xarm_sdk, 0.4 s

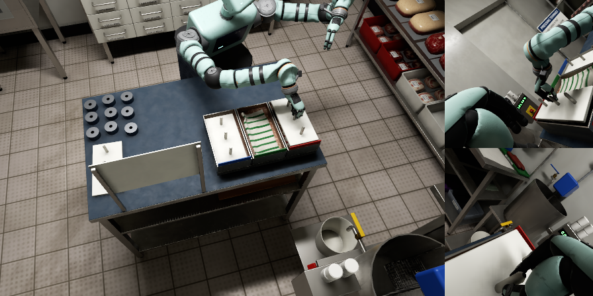R 728 -59 980, 4 0 -100, 100 -7 4, 1, tips 13 30 104, 13 49 105, 6 38 52. L 586 195 1116, 27 -34 -90, -55 71 -44, 24, tips 12 -21 105, 18 -57 105, 4 -57 105. Base. Camera 1218 -751 2075, -42 28 -87, 55 83 0
right.set_servo_cartesian([727.5, -59.5, 979.9, 177.8, -0.1, 86.0])
right.set_gripper_position(9)
right.move_thumb(12.8, 30.1, 104.0)
right.move_index(13.2, 49.2, 104.9)
right.move_middle(5.8, 38.0, 52.4)
left.set_servo_cartesian([585.6, 195.0, 1116.5, -154.2, 0.3, -142.0])
left.set_gripper_position(249)
left.move_thumb(12.3, -21.0, 104.7)
left.move_index(17.6, -57.1, 105.3)
left.move_middle(3.6, -57.3, 105.2)
base.move(0.0, 0.0, 0.0)

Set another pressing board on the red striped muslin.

right.set_servo_cartesian([727.0, -59.5, 973.0, 177.7, -0.5, 85.7])
right.set_gripper_position(5)
right.move_thumb(13.9, 42.6, 99.8)
right.move_index(15.2, 36.4, 100.0)
right.move_middle(5.8, 38.0, 52.3)
left.set_servo_cartesian([585.1, 195.1, 1116.8, -154.2, 0.3, -142.0])
left.move_thumb(12.6, -21.7, 105.0)
left.move_index(17.5, -56.9, 105.3)
left.move_middle(3.6, -57.3, 105.1)
base.move(0.1, 0.0, 0.0)
